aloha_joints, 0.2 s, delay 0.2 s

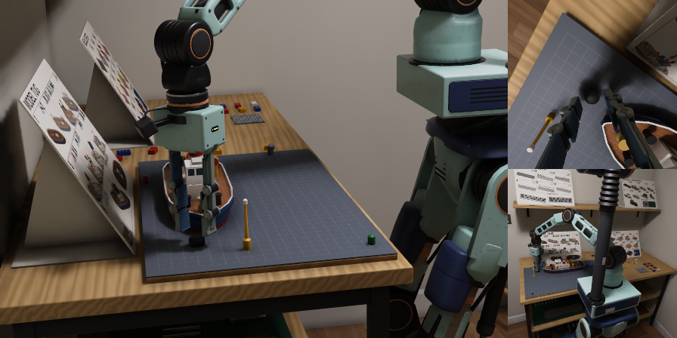R joints -22 62 18 66 -20 55 -7, 567 331 875, 0 0 -100, 76 -65 0, 38. Torso joints 416. Base. Camera 646 1596 1321, -13 -95 -28, -99 15 -4
[-0.382, 1.083, 0.318, 1.156, -0.345, 0.954, -0.123, 0.28, 0.416, 0.000, 0.000, 0.000]

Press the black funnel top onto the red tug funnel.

[-0.383, 1.109, 0.313, 1.149, -0.348, 0.935, -0.126, 0.28, 0.416, 0.000, 0.000, 0.000]
